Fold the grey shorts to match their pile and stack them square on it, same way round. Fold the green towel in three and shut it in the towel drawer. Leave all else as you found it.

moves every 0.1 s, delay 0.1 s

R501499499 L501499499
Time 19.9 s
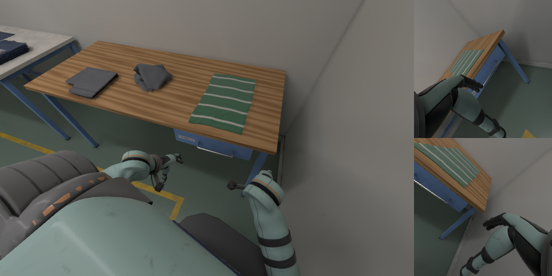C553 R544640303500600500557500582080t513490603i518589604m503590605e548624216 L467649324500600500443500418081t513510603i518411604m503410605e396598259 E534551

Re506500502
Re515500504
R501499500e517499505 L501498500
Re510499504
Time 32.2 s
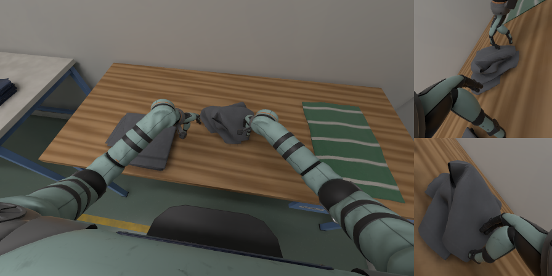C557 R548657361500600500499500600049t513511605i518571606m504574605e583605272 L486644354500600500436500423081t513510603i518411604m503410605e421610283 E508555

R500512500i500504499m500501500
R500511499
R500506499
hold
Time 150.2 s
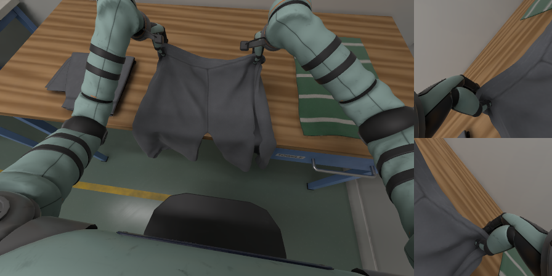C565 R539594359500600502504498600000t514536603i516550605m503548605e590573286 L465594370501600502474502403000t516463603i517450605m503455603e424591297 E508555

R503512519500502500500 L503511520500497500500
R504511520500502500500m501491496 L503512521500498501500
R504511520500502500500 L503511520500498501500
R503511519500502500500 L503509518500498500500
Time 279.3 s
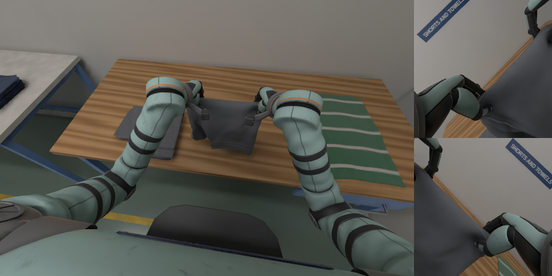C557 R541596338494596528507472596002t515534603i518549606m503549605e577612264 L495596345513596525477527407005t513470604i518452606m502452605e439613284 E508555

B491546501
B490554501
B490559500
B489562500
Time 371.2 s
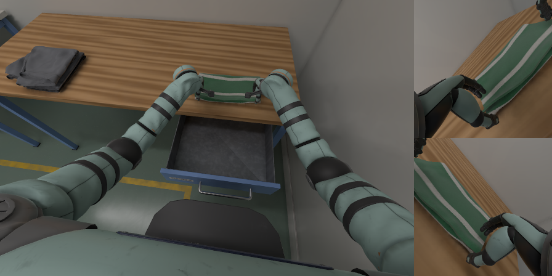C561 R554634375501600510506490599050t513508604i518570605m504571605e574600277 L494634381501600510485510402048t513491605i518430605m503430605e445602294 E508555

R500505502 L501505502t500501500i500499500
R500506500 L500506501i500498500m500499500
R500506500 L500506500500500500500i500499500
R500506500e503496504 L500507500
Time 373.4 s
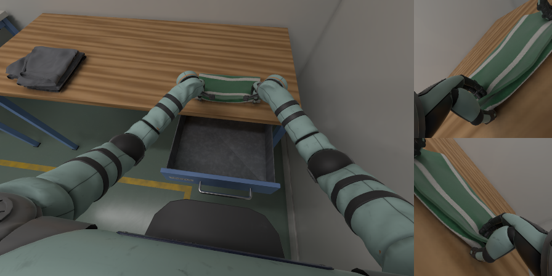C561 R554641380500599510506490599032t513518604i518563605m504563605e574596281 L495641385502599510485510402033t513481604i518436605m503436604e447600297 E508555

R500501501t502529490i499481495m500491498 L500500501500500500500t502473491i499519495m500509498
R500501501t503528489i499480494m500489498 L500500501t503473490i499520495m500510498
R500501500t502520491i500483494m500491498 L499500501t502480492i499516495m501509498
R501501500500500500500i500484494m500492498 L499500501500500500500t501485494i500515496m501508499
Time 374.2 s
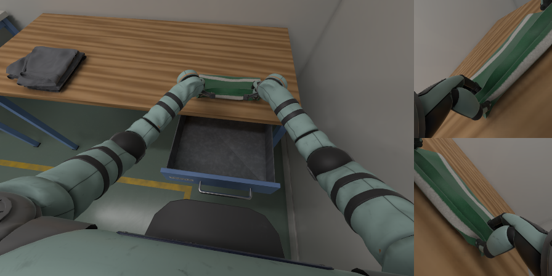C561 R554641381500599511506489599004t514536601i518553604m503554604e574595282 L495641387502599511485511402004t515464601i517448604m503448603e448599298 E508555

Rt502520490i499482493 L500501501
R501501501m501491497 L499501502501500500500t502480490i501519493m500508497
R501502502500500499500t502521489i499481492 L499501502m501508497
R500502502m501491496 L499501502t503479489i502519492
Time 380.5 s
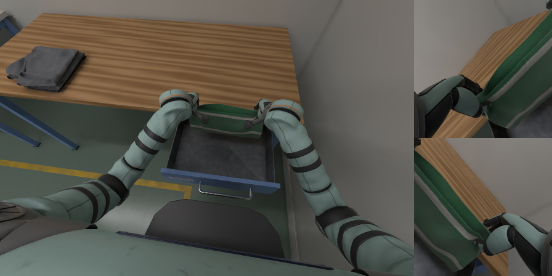C561 R549624341502599514511486598001t516535603i526548605m504551605e580615253 L490625350502599514482514403001t515464603i518450606m504452605e435615275 E508555

hold
hold
hold
hold
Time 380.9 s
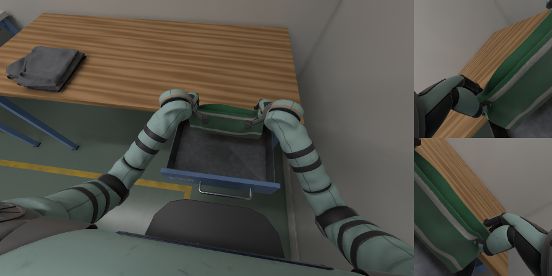C561 R549624341502599514511486598001t516535603i526548605m504551605e580615253 L490625350502599514482514403001t515464603i518450606m504452605e435615275 E508555

hold
hold
hold
hold
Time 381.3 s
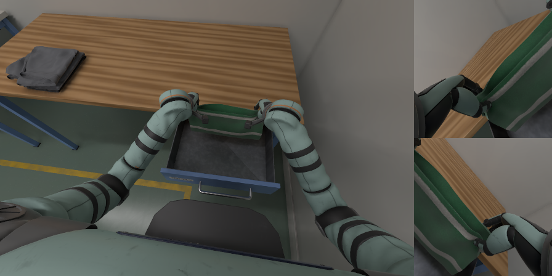C561 R549624341502599514511486598001t516535603i526548605m504551605e580615253 L490625350502599514482514403001t515464603i518450606m504452605e435615275 E508555

hold
hold
hold
hold
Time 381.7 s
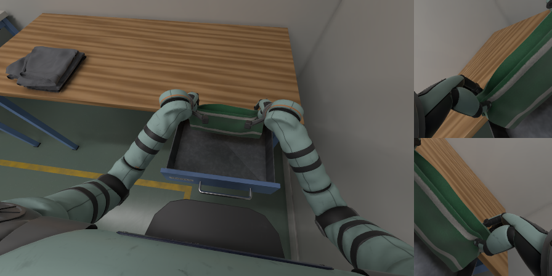C561 R549624341502599514511486598001t516535603i526548605m504551605e580615253 L490625350502599514482514403001t515464603i518450606m504452605e435615275 E508555

hold
hold
hold
R501505502503500500500 L500504502503500499500
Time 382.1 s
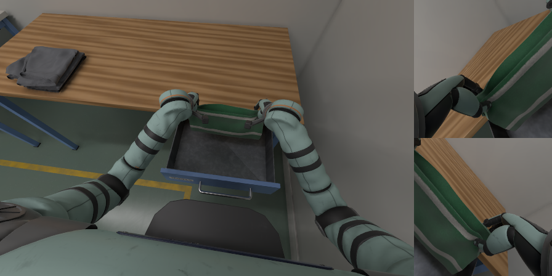C561 R549624341502599514511486598001t516535603i526548605m504551605e580615253 L490625350502599514482514403001t515464603i518450606m504452605e435615275 E508555

R501511505506500500500 L501510505506500499500
R501512505507500500500 L501512506507500499500
R501512505507500499500 L500512505507500499500
R501512504507500499500 L499512503507499499500
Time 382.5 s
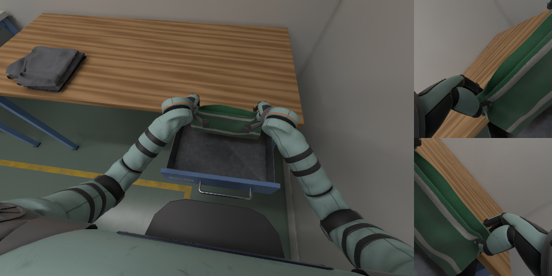C561 R549629343502598522511478597001t516536602i526549605m504551605e582615251 L490629353504598522482522404001t515464602i518449606m504451605e432615274 E508555

R501511503507500500500e508500494 L500511502507500498500
R501510501507500500500e508500494 L500510502507500498500
R500510500507500499500 L500510500507500499500
R500509499505500499500 L500509499505500499500
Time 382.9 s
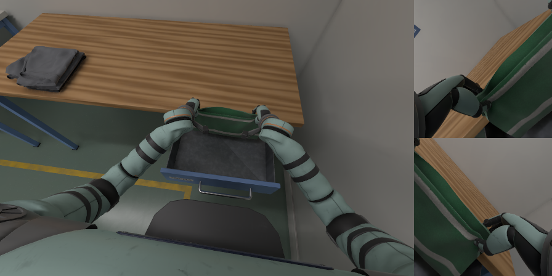C561 R550634345503595530511470595001t516536602i526549605m504551605e585615248 L490634354506595530483531406001t515464602i518449606m504451605e429616271 E508555

R500508498503500500500 L500509498503500499500
R500508498502500500500 L499508498
R500507498502500500500 L499507498501500500500
R500506498502500500500 L499507498502500500500
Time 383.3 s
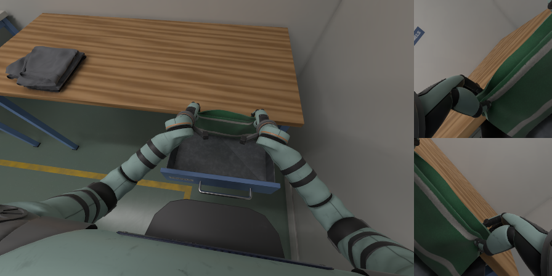C561 R550639345504593536511464593001t516536602i526549605m504551605e586616246 L490639354506593535483536408001t515464602i518449606m504451605e428617269 E508555

R500506498 L500506498
R500505496501500500500 L500504497
R499504494 L499504495
R499503492 L498503492501500500500
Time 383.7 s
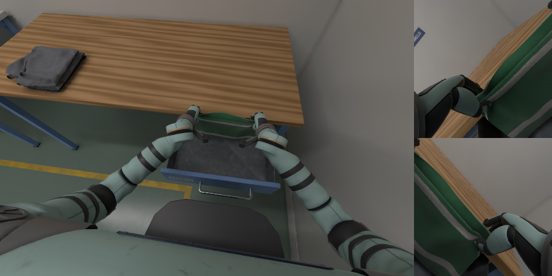C561 R549642344504593537511463592001t516536602i526549605m504551605e585617244 L490642353506593537483537409001t515464602i518449606m504451605e427617267 E508555

R499502490 L498502489e494501493
R498502488 L498502487
R498503487 L498503487
R499504487 L498504487
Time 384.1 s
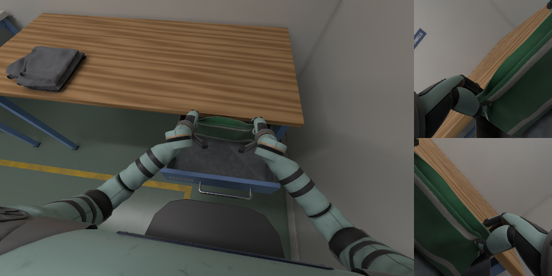C561 R549644339504593537511463592001t516536602i526549605m504551605e585618240 L490644348506593537483538409001t515464602i518449606m504451605e425618264 E508555

R499504487 L498503488
R499505488499500500500e503500493 L498504489499500500500
R498505489498500500500 L498506489498500500500
R498506489497500500500 L498507489497500500500
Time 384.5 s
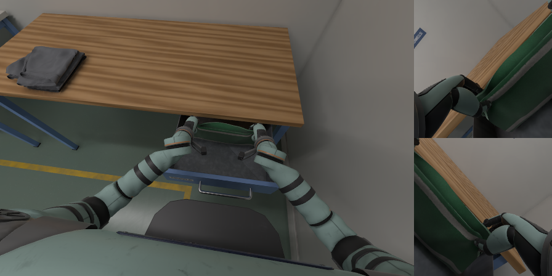C561 R548646335504593537511463592001t516536602i526549605m504551605e586618236 L489646344507593537483537409001t515464602i518449606m504451605e424619260 E508555

R499507489497500500500 L498507489497500500500
R499507489498500500500 L499507488497500501500
R499508488498500501500 L499508488
R499508488497499501500 L498508489498500500500
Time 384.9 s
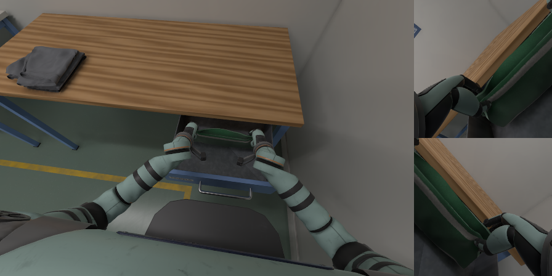C561 R547650330504594533511467594001t516536602i526549605m504551605e585619232 L488650339506595532482533407001t515464602i518449606m504451605e424620256 E508555

R498508489497499500500 L498509489497500500500
R498509490497500500500 L498509490497500501500
R499509490497500500500 L498508490497500501500e498500497
R499508490497500500500 L498508490496499500500e498500497
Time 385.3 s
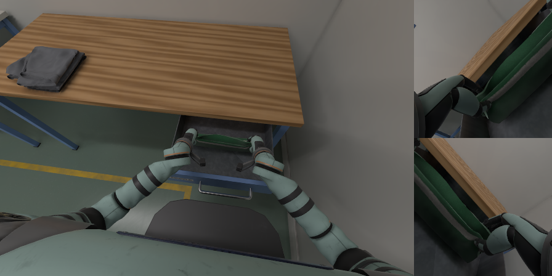C561 R547654326503596529511471595001t516536602i526549605m504551605e585619229 L487655335505596529482529406001t515464602i518449606m504451605e423620253 E508555

R499508490496500501500 L499508490496500500500
R499508490495500501500 L499508490496500501500
R499508491495500500500 L498508491495500501500t502475486
R499508491495500500500 L499508492495500501500
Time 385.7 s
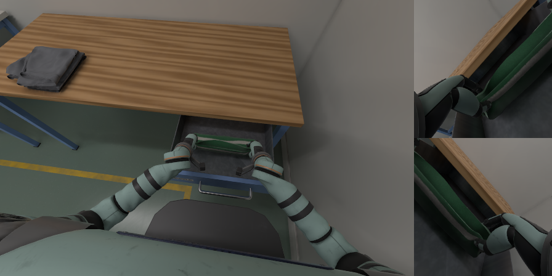C561 R546659321502598522511478597001t516536602i526549605m504551605e585620227 L487659330504598522482522404001t515464603i518449606m504451605e423620251 E508555

R499508491495500501500 L499508492495500501500
R499508492495500501500 L499509491495500501500
R499508492495500500500t501525486e501499501 L498508492495500501500
R499505495497500500500 L499504495
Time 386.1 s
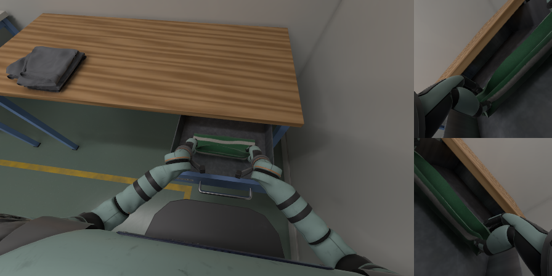C561 R545664317501599514511486598001t516536603i526548605m504551605e584620226 L486664326503599514482514403001t515464603i518449606m504452605e423621250 E508555

hold
hold
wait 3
R500501497499500500500 L499501497499500500500
R500504496498500500500 L499504496498500500500
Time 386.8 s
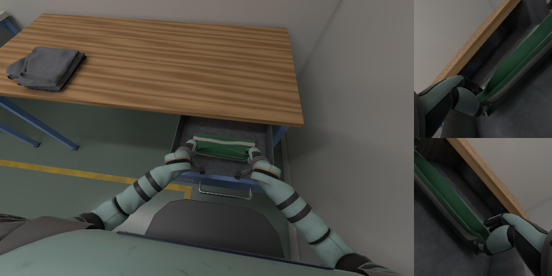C561 R545665316501599512512488599001t516536603i526548605m504551605e584620226 L486665326502599513482513403001t515464603i518449606m504452605e423621250 E508555

R500504496498500500500 L499505496498500501500
R500504496498500500500 L499505496498500501500
R500505495498500500500 L499505496497500500500
R499505495497500500500 L499505496497500500500
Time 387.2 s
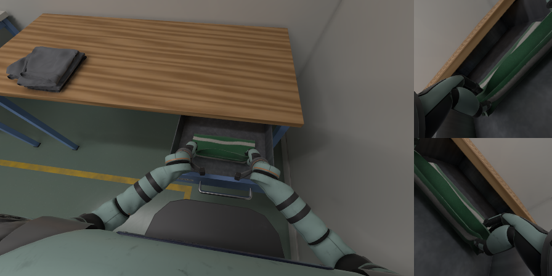C561 R545667315501600509512491599001t516536603i526548605m504551605e584620226 L486667324501600510482510402001t515464603i518450606m504452605e423621250 E508555

R499505496 L499504496
R500504496498499501500 L499504496498500501500
R500502497 L500502497
hold
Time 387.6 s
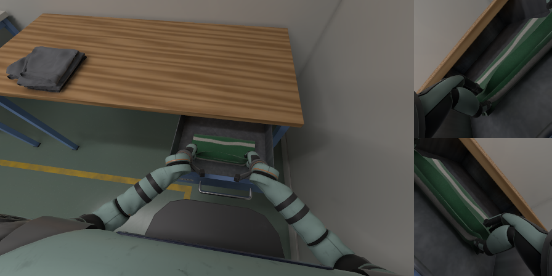C561 R545670313501600506511494599001t516535603i526548605m504551605e583620226 L486670322501600506481506402001t515464603i518450606m504452605e424621249 E508555

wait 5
Rt500523488i491484493m500490495 Lt502475486
Rt499517492i491488495m500492497 Lt500482492i499518493m500508497
Rt499515494i492489496m500493497 Lt499496498i499507497m499501499
R500498499t499510496i494491497m500495498 L499499499t497507501i499500499m499498500
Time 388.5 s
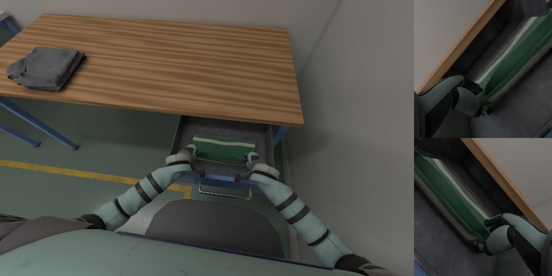C561 R545670313500600505511495599002t515535603i524550605m504550605e584620226 L486670322501600505481506402001t515465603i519450606m504451605e424621249 E508555

Rt499500500i497496499m500499499 Lt496508502i498499500m499498500
Rt499493501i498500499m500501500 Lt496507502i499500500m500498500
Rt499493501 Lt497505501i499500500
Rt499494501i499500500 L500498499
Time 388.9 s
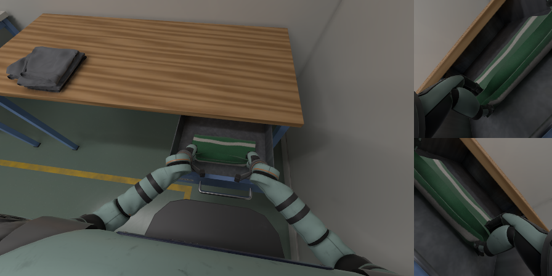C561 R545670313500600505511495599007t513531604i519551606m504551605e584620226 L485671322501600505481505402012t513473605i518448606m503449605e424621249 E508555

Rt499494500i499502500m500503500 Lt499502500i500499500m500499500
R500498498t499495500i499503500 Lt500501499i500497500m500498500
Rt500497500 L500498499t501500499
Rt501500500i500501500
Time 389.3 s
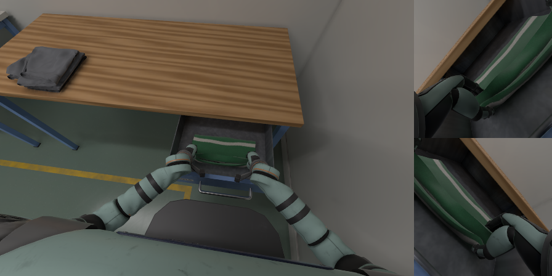C561 R545670313500600505511495599016t512524604i518553605m504553605e584620225 L485670322501600505481505402016t512476605i517448606m503447605e424621249 E508555

Rt500499500i500503500m500503500 Lt501501500i500498500m500498500
Rt500499500 Lt500503500i500497500m500497500
R499498499t500498500i500503500m500503500 L500498498
R499498498t500496500i500504500m500504500 Lt500505500i500496500m500495500
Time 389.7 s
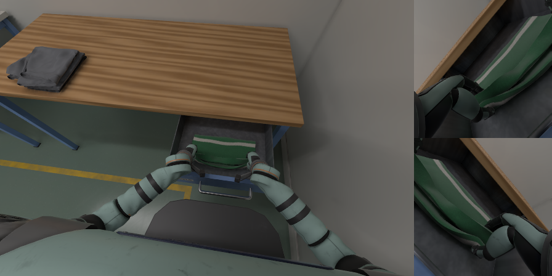C561 R545670313500600505511495599020t513523604i517556605m504556605e584620225 L485670322501600505481505402019t513477604i517445605m503445605e424621249 E508555

R500498497t500497500i500502500m500503500 L500498498t500502500i500498500m500498500
R500496497t500497500i500503500m500503500 L499496497t500503500i500497500m500497500
R500494497 L499494496
R499492495 L499491495m500498500
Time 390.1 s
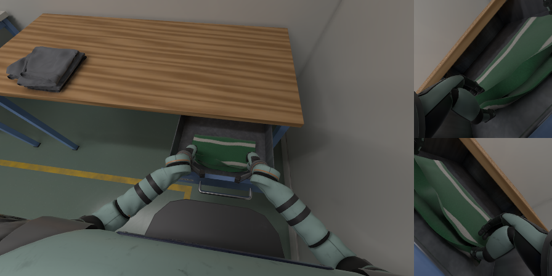C561 R545670312500600505511495599027t513519604i517559605m504559605e584620225 L485670321501600505481505402026t512480604i517441605m503441605e424621248 E508555

R499489494t500499500i500501500m500501500 L499489494t500502500i500498500e496500497
R499488494 L499488494m500499500e496500497
R499487494 L499488494e498500496
R499486494501501499500 L499487494501500499500
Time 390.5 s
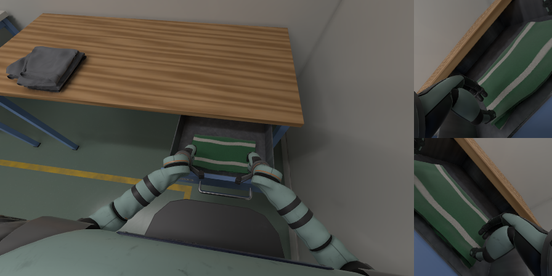C561 R544665310500600505511495599030t513518604i517561605m504561605e584620222 L485665319501600506481506402030t512482604i517439605m503439605e422621247 E508555

R499486494502500499500 L499486494502500499500
R499485494502500500500 L499484494502500500500
R500484494502500500500e503499495 L499483495502500500500
R499482495502500500500e503499496 L499482495502500500500
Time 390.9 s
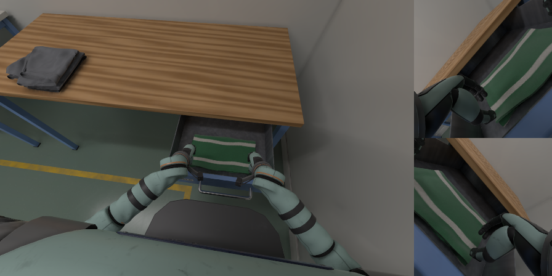C561 R544660307501600508511492599030t512518604i517561605m504561605e583620219 L484660317501600508481508402031t512483604i517439605m503439605e421621244 E508555

R499480495503500500500 L499480495503499500500
R499477495505500499500 L499477495505499499500
R499474495506500499500 L499475495506500499500
R499471495506500499500 L498472495506500499500e495499495
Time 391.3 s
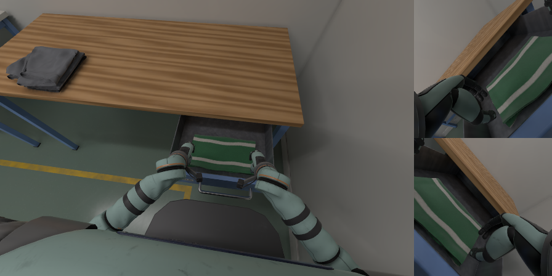C561 R544651306501599513511487599030t512518604i517561605m504561605e584620217 L484651315502599513482513402031t512483604i517439605m503439605e421621240 E508555

R500472496506500499500 L498471496506500499500
R499482498504500500500 L499481498504500499500
hold
R500498499 L500499499
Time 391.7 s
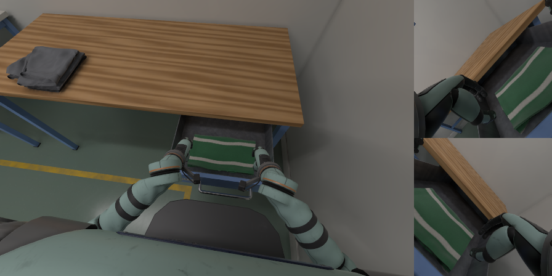C560 R543641305502598521511479597030t512518604i517561605m504561605e583620215 L483641314504598520482521404031t512483604i517439605m503439605e420620239 E508555

hold
hold
hold
B496500500
B485500500
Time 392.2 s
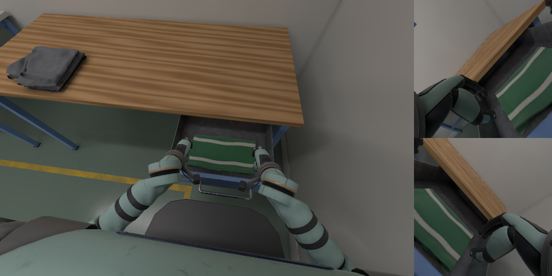C561 R543640304502598521511479597030t512518604i517561605m504561605e583620214 L483641314504598521482521404031t512483604i517439605m503439605e420620239 E508555

B471500500
B458500500
B449500500
B445500500
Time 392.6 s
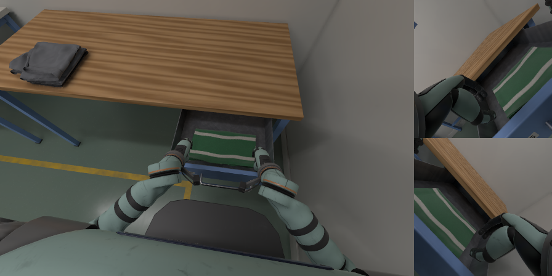C561 R543640303502598520511480597030t512518604i517561605m504561605e583620211 L483641312504598520483521404031t512483604i517439605m503439605e419620235 E508555

B447500500
B454500500
B465500500
B479500500
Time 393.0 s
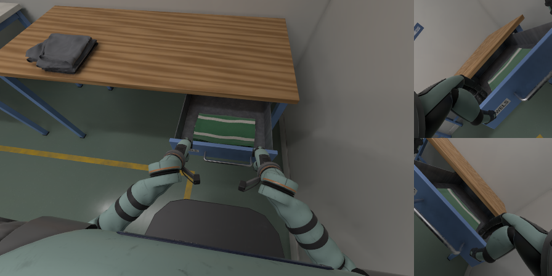C560 R544640305502598521511479597030t512518604i517561605m504561605e583620216 L484640315504598521482521404031t512483604i517439605m503439605e420620240 E508555

hold
hold
hold
hold
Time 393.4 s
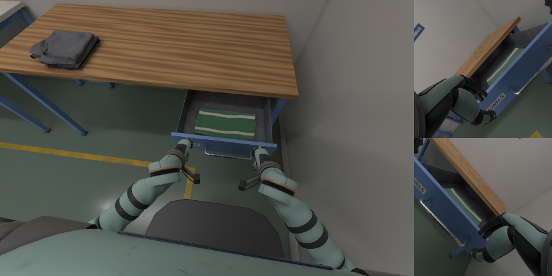C560 R544640305502598521511479597030t512518604i517561605m504561605e583620215 L484641314504598521482521404031t512483604i517439605m503439605e420620240 E508555

hold
hold
R500503499e486507492 L500503499e511506488
R500512500e469517483 L500512500e525516475
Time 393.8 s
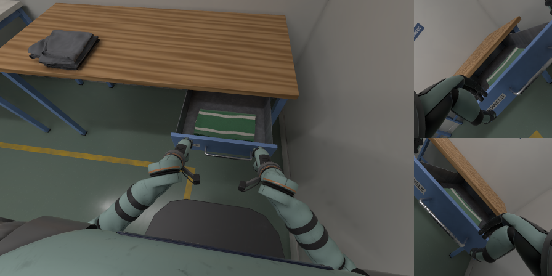C560 R543640305502598521511479597030t512518604i517561605m504561605e583620215 L483640314504598521482521404031t512483604i517439605m503439605e420620239 E508555

R500519500e462523480 L500519500e531523471
R500524499500500500500e462524482 L500523499500500500500e531523473
R500525499e465521485 L500525499e529521477
R500521500e469519489 L500522500e526519482
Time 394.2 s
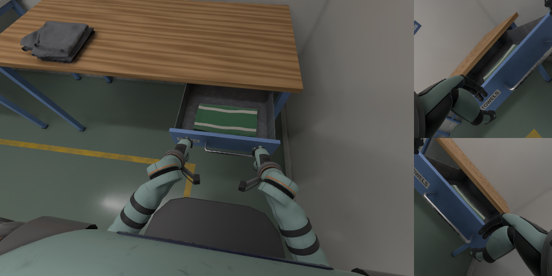C562 R543641301502598520511480597030t512518604i517561605m504561605e568621203 L483641310504598520482520404031t512483604i517439605m503439605e431621224 E508555

R500517500e471517492 L500517500e526517484
R500512499e470516493 L500512500e527515486
R500504499e472510495 Le526509488
Re482502497
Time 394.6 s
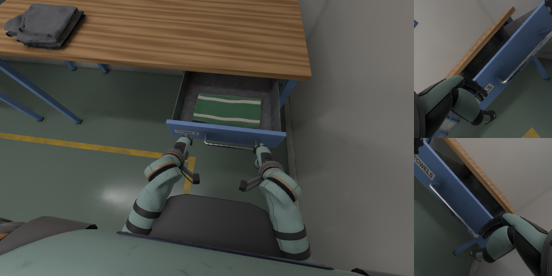C565 R542639295502598520511480597030t512518604i517561605m504561605e553618194 L482639305504598520482520404031t512483604i517439605m503439605e442618211 E508555

R500498500
hold
hold
R497499503506500499500t500502500i500499500m500499500e514501498
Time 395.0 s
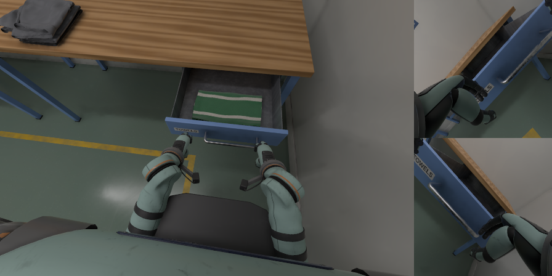C565 R542637295502598520511480597030t512518604i517561605m504561605e549617193 L482637304504598520482521404031t512483604i517439605m503439605e446617208 E508555

R495499507511499499500t500504500i500498500e527502498
R495500508512498499500t501514497i500492498m500496499e529502500
R495500508512498499500t500504500i500496500m500496500e526502502
R495500509512498499500t500503500i500497500m500496500e523502504
